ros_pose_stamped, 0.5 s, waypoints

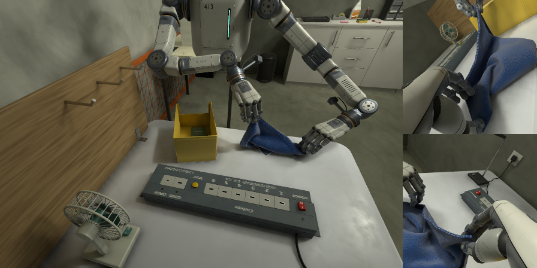R 342 192 859, 3 26 -96, 85 51 17, 0, tips 13 39 124, 21 54 125, 4 54 126, -13 48 122, -27 50 110. L 328 402 747, 18 -35 -92, -55 74 -39, 42, tips 15 -18 125, 21 -75 125, 4 -76 126, -13 -75 122, -28 -78 110. Camera 959 167 1259, -75 -22 -62, -25 97 -3
right_pose: {position: {x: 0.3421, y: 0.1918, z: 0.8593}, orientation: {x: -0.481, y: -0.867, z: -0.123, w: 0.051}}
right_gripper: {position: 0.0000}
right_thumb: {thumb_x: 0.0135, thumb_y: 0.0389, thumb_z: 0.1245}
right_index: {index_x: 0.0211, index_y: 0.0537, index_z: 0.1253}
right_middle: {middle_x: 0.0038, middle_y: 0.0539, middle_z: 0.1258}
right_ring: {ring_x: -0.0128, ring_y: 0.0483, ring_z: 0.1219}
right_little: {little_x: -0.0271, little_y: 0.0500, little_z: 0.1095}
left_pose: {position: {x: 0.3279, y: 0.4018, z: 0.7466}, orientation: {x: -0.302, y: 0.932, z: -0.199, w: 0.031}}
left_gripper: {position: 0.0425}
left_thumb: {thumb_x: 0.0151, thumb_y: -0.0182, thumb_z: 0.1246}
left_index: {index_x: 0.0211, index_y: -0.0754, index_z: 0.1250}
left_middle: {middle_x: 0.0044, middle_y: -0.0760, middle_z: 0.1256}
left_ring: {ring_x: -0.0127, ring_y: -0.0754, ring_z: 0.1221}
left_little: {little_x: -0.0275, little_y: -0.0775, little_z: 0.1096}

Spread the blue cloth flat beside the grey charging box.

right_pose: {position: {x: 0.3431, y: 0.1925, z: 0.8592}, orientation: {x: -0.481, y: -0.867, z: -0.123, w: 0.051}}
right_gripper: {position: 0.0010}
right_thumb: {thumb_x: 0.0150, thumb_y: 0.0436, thumb_z: 0.1230}
right_index: {index_x: 0.0205, index_y: 0.0520, index_z: 0.1248}
right_middle: {middle_x: 0.0039, middle_y: 0.0517, middle_z: 0.1246}
right_ring: {ring_x: -0.0128, ring_y: 0.0482, ring_z: 0.1218}
right_little: {little_x: -0.0280, little_y: 0.0510, little_z: 0.1095}
left_pose: {position: {x: 0.3419, y: 0.4035, z: 0.7406}, orientation: {x: -0.297, y: 0.944, z: -0.139, w: 0.034}}
left_gripper: {position: 0.0331}
left_thumb: {thumb_x: 0.0154, thumb_y: -0.0253, thumb_z: 0.1239}
left_index: {index_x: 0.0211, index_y: -0.0719, index_z: 0.1250}
left_middle: {middle_x: 0.0044, middle_y: -0.0723, middle_z: 0.1250}
left_ring: {ring_x: -0.0127, ring_y: -0.0704, ring_z: 0.1211}
left_little: {little_x: -0.0275, little_y: -0.0725, little_z: 0.1096}
